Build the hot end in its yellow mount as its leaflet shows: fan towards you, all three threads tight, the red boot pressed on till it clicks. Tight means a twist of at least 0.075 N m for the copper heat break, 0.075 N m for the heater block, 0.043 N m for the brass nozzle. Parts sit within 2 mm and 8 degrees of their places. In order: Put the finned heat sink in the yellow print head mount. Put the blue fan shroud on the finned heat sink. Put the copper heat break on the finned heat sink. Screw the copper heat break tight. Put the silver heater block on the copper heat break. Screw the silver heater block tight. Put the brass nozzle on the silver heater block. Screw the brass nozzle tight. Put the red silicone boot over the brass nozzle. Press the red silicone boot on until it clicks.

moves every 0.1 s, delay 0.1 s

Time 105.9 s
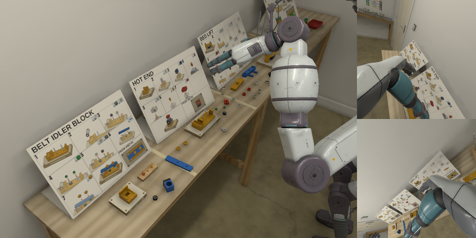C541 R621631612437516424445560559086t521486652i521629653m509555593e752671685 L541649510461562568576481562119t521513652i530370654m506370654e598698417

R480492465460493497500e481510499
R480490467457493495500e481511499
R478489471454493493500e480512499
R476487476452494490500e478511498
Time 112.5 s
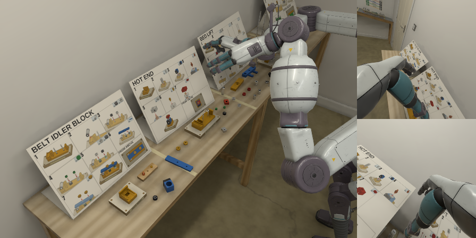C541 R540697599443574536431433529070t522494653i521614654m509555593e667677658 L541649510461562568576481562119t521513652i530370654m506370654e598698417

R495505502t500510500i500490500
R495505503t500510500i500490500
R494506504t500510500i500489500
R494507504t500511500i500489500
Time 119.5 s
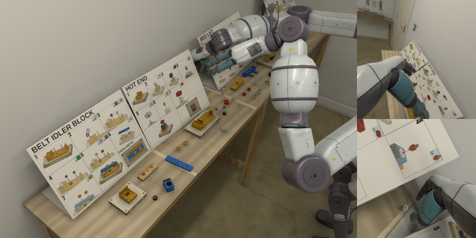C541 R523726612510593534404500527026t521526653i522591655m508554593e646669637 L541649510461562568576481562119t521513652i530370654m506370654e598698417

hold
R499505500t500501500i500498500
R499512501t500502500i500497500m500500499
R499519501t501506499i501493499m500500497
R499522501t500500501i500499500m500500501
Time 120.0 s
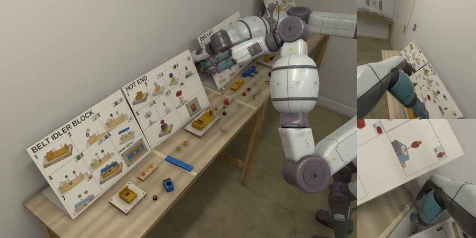C541 R522730613510593534404500528022t522528653i523587655m508554592e646671637 L541649510461562568576481562119t521513652i530370654m506370654e598698417

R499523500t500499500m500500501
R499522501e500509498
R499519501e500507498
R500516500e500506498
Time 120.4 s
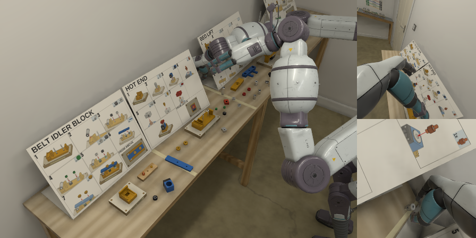C541 R522739613510593534404500528023t521527653i522588655m509554593e646675636 L541649510461562568576481562119t521513652i530370654m506370654e598698417

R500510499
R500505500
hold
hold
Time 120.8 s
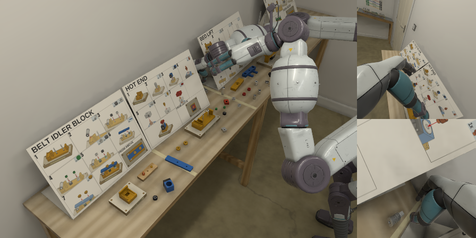C541 R522742613510593534404500527023t521527653i522588655m509554593e646676635 L541649510461562568576481562119t521513652i530370654m506370654e598698417

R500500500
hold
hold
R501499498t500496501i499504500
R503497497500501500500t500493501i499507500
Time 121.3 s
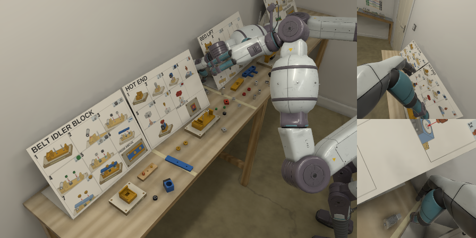C541 R522742613510593534404500527025t521527653i522589655m509554593e646676635 L541649510461562568576481562119t521513652i530370654m506370654e598698417

R504495496498506501500t500490500i499510500
R505495495497511502500
R506495493496516503500
R508496492495518504500
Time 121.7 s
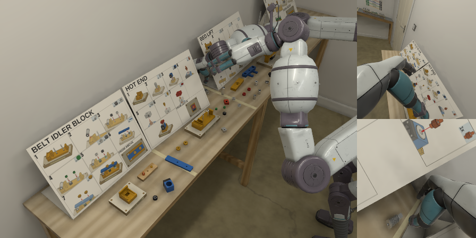C541 R524740610512595529408499540039t521517653i521599655m509554593e645677635 L541649510461562568576481562119t521513652i530370654m506370654e598698417

R509496492495520504500e497502495
R510498492495520503500e496502494
R510498490495520503500e495504492
R510500490495519503500e497506493
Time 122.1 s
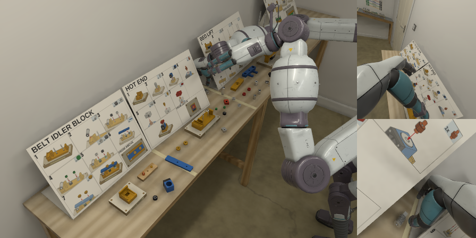C541 R528739607513598518423498564039t521517653i521599655m509554593e645678633 L541649510461562568576481562119t521513652i530370654m506370654e598698417

R509501491495517503500
R508501493496516502500
R507502494497513502500
R505502495498509501500
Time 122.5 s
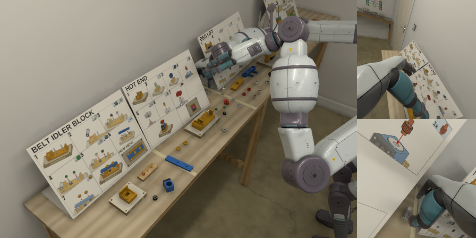C541 R531739603512599510438500578039t521517653i521599655m509554593e644680631 L541649510461562568576481562119t521513652i530370654m506370654e598698417

R503502497499505500500
R501500499500502500500
hold
hold
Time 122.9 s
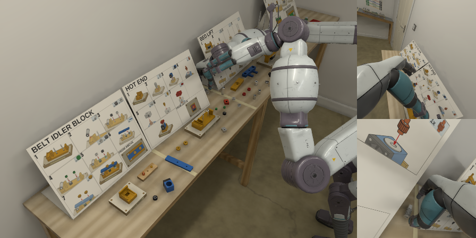C541 R532740602512599508443500582039t521517653i521599655m509554593e644682630 L541649510461562568576481562119t521513652i530370654m506370654e598698417

hold
R500505499t500501500i500499500
R501510497500501500500
R502516496
R502516496500501500500
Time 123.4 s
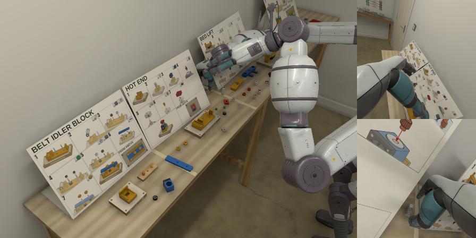C541 R532742601512599508443500582038t521518653i521598655m509554593e644684629 L541649510461562568576481562119t521513652i530370654m506370654e598698417

R501516497
R501514498500501500500e500504498
R501509499
R500504500
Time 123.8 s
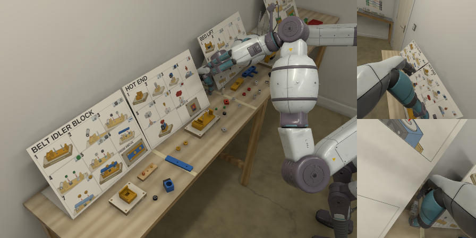C541 R533748600512599507444500583038t521518653i521598655m509554593e644686628 L541649510461562568576481562119t521513652i530370654m506370654e598698417

hold
hold
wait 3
R500500500500498500500t500503500i500497500
R500500500500496500500i500496499
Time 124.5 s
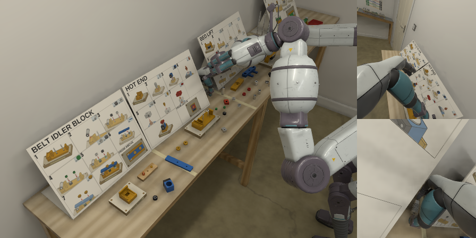C541 R533749600512599508444500583037t521518653i521597655m509554593e644686628 L541649510461562568576481562119t521513652i530370654m506370654e598698417

Rt500501500i500499500
Rt500503500i500497500
Rt500504500i500496500
Rt500504500i500495500
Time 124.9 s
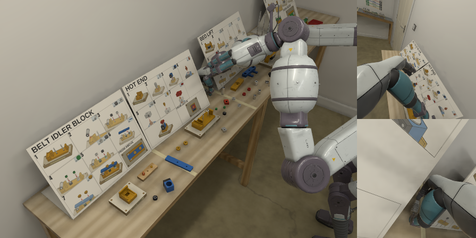C541 R533749600512599508441500581032t521522653i521593655m509554593e644686629 L541649510461562568576481562119t521513652i530370654m506370654e598698417

Rt500504500i501495500
Rt500504500i500495500
Ri500495500
Rt500503500i500495500
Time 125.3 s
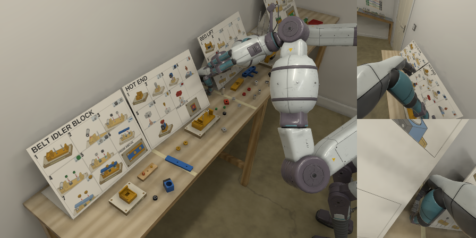C541 R533749600512599508441500581025t521526653i522588655m509554593e644686629 L541649510461562568576481562119t521513652i530370654m506370654e598698417

Rt500499500i500499500
Rt500504499i500496499m500500499
Rt501508499i501493499m500499496
Rt501509498i501492498
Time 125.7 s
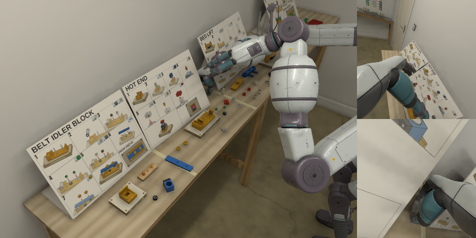C541 R533749600512599508441500581023t521527653i522586655m509554591e644686629 L541649510461562568576481562119t521513652i530370654m506370654e598698417

Rm500500496
Rt500509499i501491498m500500496
Rm500500496
Rm500500496
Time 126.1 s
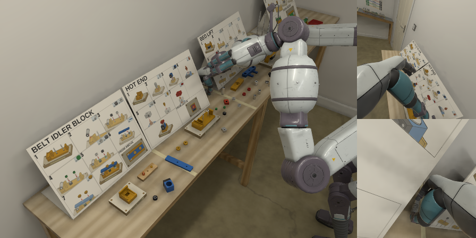C541 R533749600512599508441500581022t521527653i522586654m509554586e644686629 L541649510461562568576481562119t521513652i530370654m506370654e598698417

hold
R500497499t501509499m500500496
R501493499
R502486498
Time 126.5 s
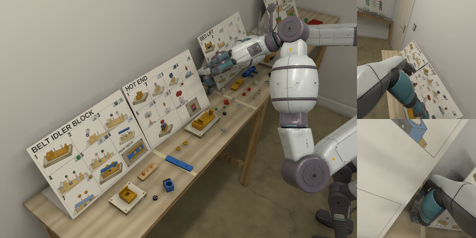C541 R533748600512599508441500581022t521528653i522586654m509554581e644686629 L541649510461562568576481562119t521513652i530370654m506370654e598698417

R505479496m500501498
R512473490500499500500
R521471482500498499500e503488510
R526475476501494499500e505489512
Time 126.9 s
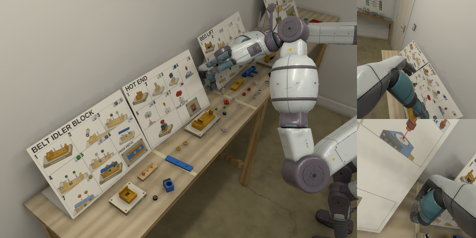C541 R537738596511599508440500580022t521528653i522586654m509555579e645682632 L541649510461562568576481562119t521513652i530370654m506370654e598698417

R527481473501487498500e508491515
R526489474501481498500e511496517
R524493476500478498500e513496518
R522495476500476498500e513497517
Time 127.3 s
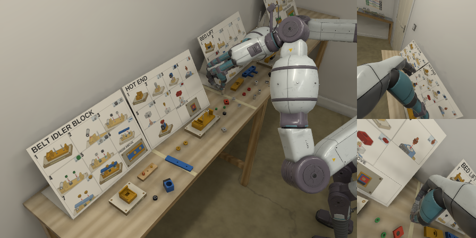C541 R548732586510599513424499565022t521528653i522586654m509555579e649680639 L541649510461562568576481562119t521513652i530370654m506370654e598698417

R520497476500475499500e513497517
R519498477500475499500e513497517
R518499478500474499500e513497516
R517499479500474499500e514497516
